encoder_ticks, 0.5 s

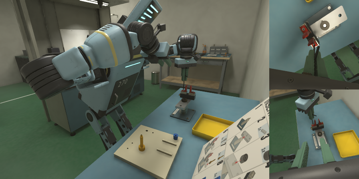R joints 131 62 -76 124 -57 57 -18, 410 -117 326, 17 78 -61, 99 -16 7, 28. L joints 127 30 -83 106 -77 100 -151, 448 106 201, 0 2 -100, -76 -65 -1, 3. Torso joints 417. Base. Camera 625 -714 434, -51 79 -34, 85 53 -4
3539,2752,1185,3457,1401,2693,1842,28,3498,2388,1099,3258,1175,3186,326,3,417,0,0,2048

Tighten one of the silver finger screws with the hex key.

3534,2753,1183,3459,1399,2690,1840,28,3522,2390,1075,3256,1193,3166,729,0,419,0,0,2048
